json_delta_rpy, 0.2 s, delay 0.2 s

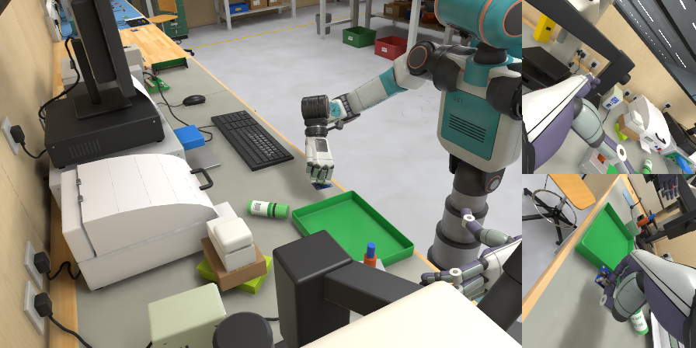R 444 -160 905, 24 -5 -97, 20 98 0, 0, tips 17 38 103, 19 58 103, 7 33 75, -8 29 68, -17 31 60. L 521 331 1114, 37 -91 -17, -92 -39 9, 93, tips 14 37 105, 21 -131 99, 4 -132 103, -13 -132 99, -32 -124 77. Camera 932 648 1567, -30 -78 -55, -91 41 -9

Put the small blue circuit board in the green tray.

{"right": {"position": {"x": -0.2, "y": -0.9, "z": -0.4}, "middle": {"middle_x": 0.0, "middle_y": 0.2, "middle_z": 2.0}, "ring": {"ring_x": -0.9, "ring_y": 0.0, "ring_z": 0.9}, "little": {"little_x": 0.4, "little_y": -0.1, "little_z": 1.0}}}
